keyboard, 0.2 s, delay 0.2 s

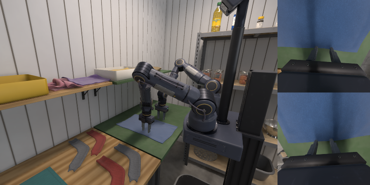R 205 537 1091, 0 100 1, -81 0 59, 41. L 59 538 890, 0 100 0, 80 0 -60, 41. Base. Camera 585, 0 27 96, 100 -1 0

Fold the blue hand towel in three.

R> f10 L> a2 f10
